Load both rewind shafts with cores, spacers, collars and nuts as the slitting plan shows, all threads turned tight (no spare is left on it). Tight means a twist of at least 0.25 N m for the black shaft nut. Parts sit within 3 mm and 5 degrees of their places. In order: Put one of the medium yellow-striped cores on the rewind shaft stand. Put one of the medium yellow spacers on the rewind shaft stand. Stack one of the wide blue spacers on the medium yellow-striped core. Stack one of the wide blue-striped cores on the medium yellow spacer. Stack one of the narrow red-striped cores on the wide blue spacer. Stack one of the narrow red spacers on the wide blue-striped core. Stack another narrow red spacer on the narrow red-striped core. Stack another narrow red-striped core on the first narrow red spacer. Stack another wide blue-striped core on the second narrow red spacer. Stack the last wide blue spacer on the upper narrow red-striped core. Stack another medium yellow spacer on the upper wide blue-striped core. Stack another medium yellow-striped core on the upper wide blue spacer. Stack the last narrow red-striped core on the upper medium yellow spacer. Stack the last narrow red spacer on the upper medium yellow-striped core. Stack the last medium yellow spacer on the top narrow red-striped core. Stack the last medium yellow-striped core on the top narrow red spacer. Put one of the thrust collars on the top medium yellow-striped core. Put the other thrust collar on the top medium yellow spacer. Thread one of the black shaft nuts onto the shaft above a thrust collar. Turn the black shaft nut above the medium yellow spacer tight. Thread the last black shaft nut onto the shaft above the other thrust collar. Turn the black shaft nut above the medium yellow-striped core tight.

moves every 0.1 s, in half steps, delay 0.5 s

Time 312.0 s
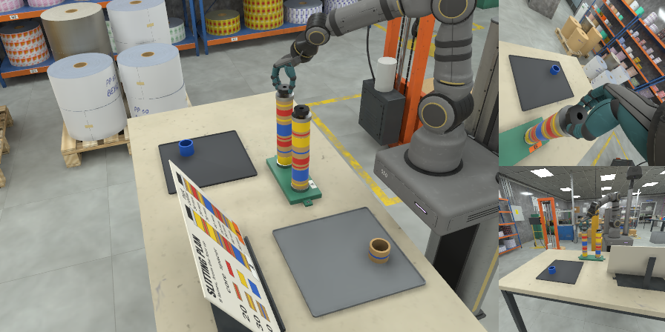C536 R517644540500600498436501577032t513517604i518562605m503562605e605573493

R504500501503636496500t500520495i500487497m501492497
R504500501501604496500t500510498i500494499m501497499
R502498500500566498500t501500500i500501500m500501500
R502498500500530498500t501500500i499502500m499501500
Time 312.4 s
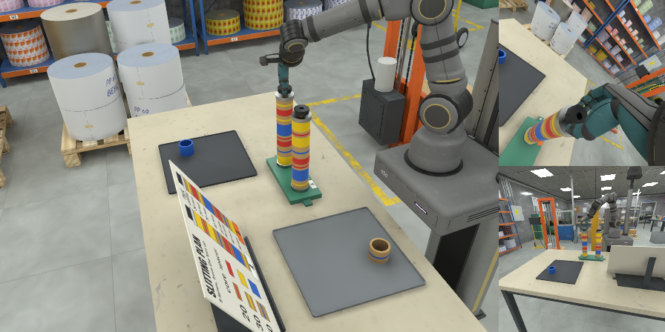C536 R517644541499600499508501600032t514517604i518562605m503561605e593577502

Rt501499500i499503500m499502500
Rt501499500i500503500m500503500
R500500500500500500500t501498500i500504500m500505500
Rt500494500i500507500m500508500
